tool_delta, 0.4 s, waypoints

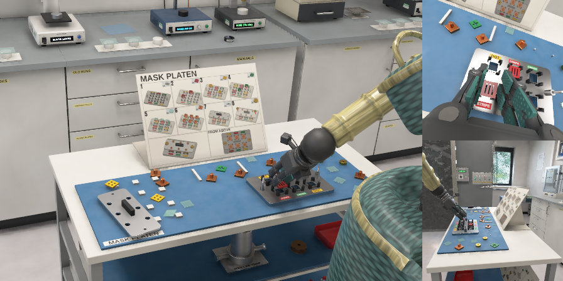R 254 887 1512, -28 76 58, 90 1 43, 29. Camera 963, 3 46 89, 100 -6 0

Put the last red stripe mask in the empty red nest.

R499499502500500500491
